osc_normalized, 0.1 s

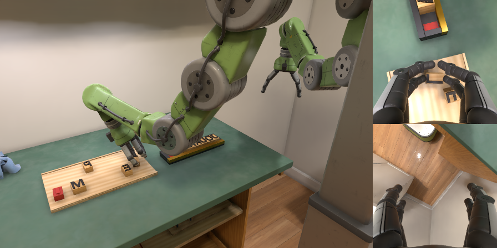R 433 -405 171, 0 0 -100, 82 57 0, 126, tips 18 -74 147, 18 74 147, -18 74 147, -18 -74 147. L 488 248 39, -11 -41 -91, -96 28 0, 3, tips 18 12 142, 18 -7 140, -18 -25 146, -18 25 146. Base. Camera -263 550 552, 75 -50 -44, -55 -83 0

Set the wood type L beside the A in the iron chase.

[0.000, 0.000, 0.000, 0.000, 0.000, 0.000, -1.00, 0.000, 0.000, 0.000, 0.000, 0.000, 0.000, 0.000, 0.000, 0.000, 0.000, 0.000, 0.000, 0.000, -0.001, 0.026, 0.000, 0.000, 0.000, 0.49, 0.000, 0.000, 0.000, 0.000, 0.000, 0.000, 0.000, 0.000, 0.000, 0.000, 0.000, 0.000, 0.000, 0.000, 0.000]
